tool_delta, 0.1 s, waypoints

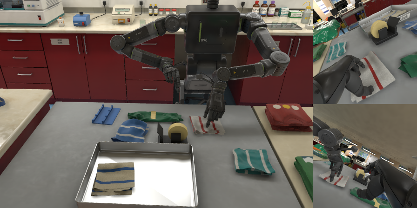R 109 604 1194, 23 62 -75, -2 -77 -64, 37, tips 15 11 124, 15 82 126, 6 44 74, -10 40 66, -21 39 59. L 235 701 1042, -26 97 1, 3 0 100, 41, tips 15 -8 124, 15 -86 125, 7 -43 74, -10 -41 66, -21 -39 59. Base. Camera 1520, 0 51 86, 100 0 0

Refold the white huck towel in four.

R513466475501500500501t500500500i500499500m500500499r500500500l500500499 L501535500499500500498t500498500i500502500m500500499r500500500l499500499 B500500500
